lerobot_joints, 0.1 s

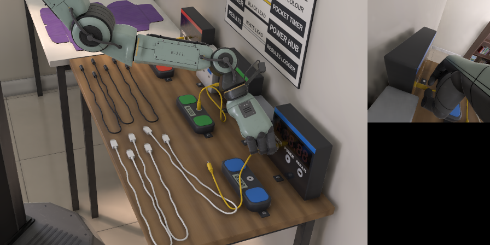R joints -25 30 52 -36 -58 91, 748 214 843, 24 21 -95, 69 -73 1, 2, tips 23 41 128, 24 71 130, 8 53 83, -14 48 76. Torso joints 755. Base. Camera 1003 -903 1702, -33 75 -57, 90 43 4
{"j1.pos": -25.1, "j2.pos": 30.0, "j3.pos": 52.4, "j4.pos": -35.8, "j5.pos": -58.1, "j6.pos": 90.8, "grip.pos": 2, "thumb_x.pos": 22.8, "thumb_y.pos": 41.0, "thumb_z.pos": 128.0, "index_x.pos": 24.2, "index_y.pos": 71.4, "index_z.pos": 130.0, "middle_x.pos": 8.3, "middle_y.pos": 53.4, "middle_z.pos": 83.2, "ring_x.pos": -13.6, "ring_y.pos": 48.2, "ring_z.pos": 75.8, "t1.pos": 754.6, "forward.pos": 0.0, "left.pos": 0.0, "turn_left.pos": 0.0}

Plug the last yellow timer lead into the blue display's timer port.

{"j1.pos": -23.1, "j2.pos": 26.4, "j3.pos": 59.9, "j4.pos": -31.5, "j5.pos": -58.3, "j6.pos": 80.2, "grip.pos": 1, "thumb_x.pos": 22.8, "thumb_y.pos": 41.0, "thumb_z.pos": 129.0, "index_x.pos": 24.2, "index_y.pos": 72.4, "index_z.pos": 131.0, "middle_x.pos": 8.3, "middle_y.pos": 53.6, "middle_z.pos": 85.6, "ring_x.pos": -13.6, "ring_y.pos": 48.6, "ring_z.pos": 79.0, "t1.pos": 754.6, "forward.pos": 0.0, "left.pos": 0.0, "turn_left.pos": 0.0}
